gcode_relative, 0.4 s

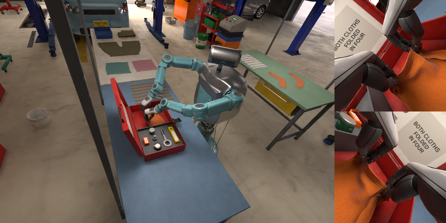R 628 -104 73, 15 0 -99, 93 34 15, 0, tips 19 41 123, 22 54 125, 5 45 125. L 629 -1 74, 15 0 -99, -92 35 -14, 0, tips 17 -37 124, 22 -50 126, 4 -44 124. Base. Camera 890 869 1030, -32 -66 -68, -93 36 9

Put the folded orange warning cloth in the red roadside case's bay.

T1 G91 G1 X36.1 Y0.3 Z-31.0
T2 G91 G1 X35.8 Y-0.4 Z-30.7 A0.0 B0.0 C0.0 S0.1
